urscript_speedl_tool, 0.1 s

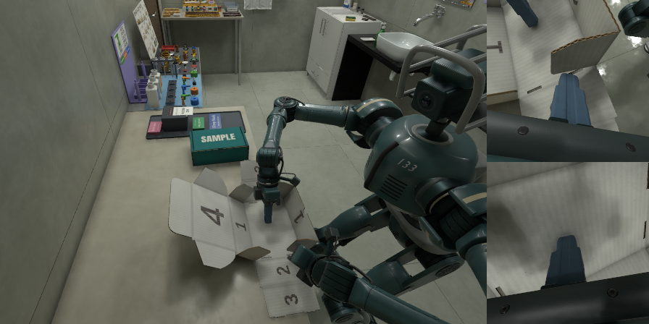R 96 709 554, 4 92 -39, 15 -39 -91, 0. L 164 667 400, -17 70 69, 82 49 -30, 0. Base. Camera 1525, 1 65 76, 100 -2 0

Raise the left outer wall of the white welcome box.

speedl(in_tool([0.000, 0.000, 0.000, 0.00, 0.00, 0.00]), a=5) # right
rq_move(255) # right
speedl(in_tool([-0.141, 0.127, -0.150, 0.01, -0.16, -0.80]), a=5) # left
rq_move(255) # left
set_base([0.000, 0.000, 0.00])
